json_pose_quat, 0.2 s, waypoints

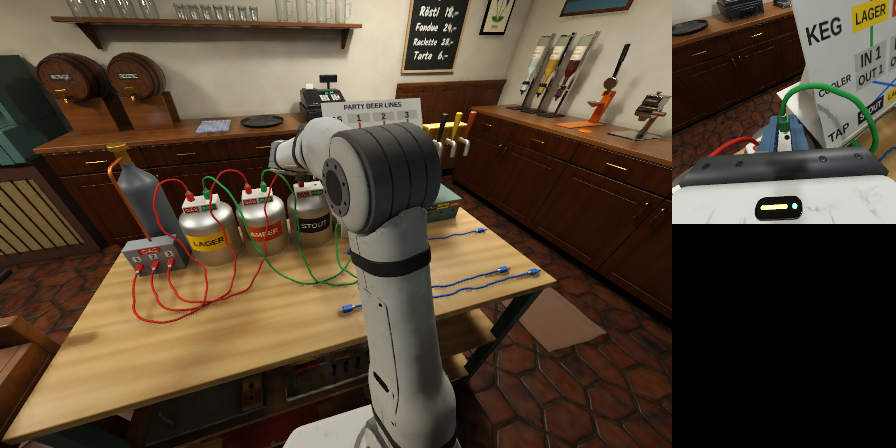R 733 23 1076, 77 -40 -50, -46 -89 0, 15. Base. Camera 8 129 1396, 78 -20 -60, -24 -97 0
{"arm": {"position": [0.733, 0.023, 1.076], "rotation": [0.119, 0.841, -0.207, 0.485], "gripper": 0.015}, "base": [0.000, 0.000, 0.000]}

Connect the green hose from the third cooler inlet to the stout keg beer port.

{"arm": {"rotation": [0.121, 0.841, -0.209, 0.484], "gripper": 0.000}}
